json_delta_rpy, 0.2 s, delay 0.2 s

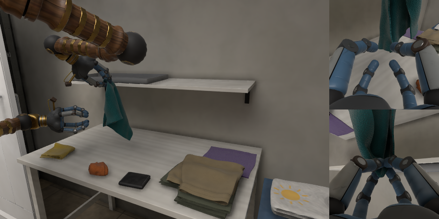R 689 -48 404, 68 -31 -66, 72 44 54, 6, tips 0 -11 177, 10 -1 177, -1 14 177, -21 2 179. L 630 64 218, 71 -70 -7, -48 -55 68, 44, tips 0 32 179, 32 0 179, 0 -32 179, -31 0 179. Base. Camera -153 -836 545, 85 46 -25, 47 -88 -3

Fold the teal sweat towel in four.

{"right": {"position": {"x": 0.9, "y": 2.0, "z": 2.6}, "rotation": {"roll": -0.2, "pitch": 0.2, "yaw": -5.2}, "grip": 0.00}, "left": {"position": {"x": 5.7, "y": -6.5, "z": -1.6}, "rotation": {"roll": -0.1, "pitch": -0.1, "yaw": 0.6}, "grip": 0.23}}
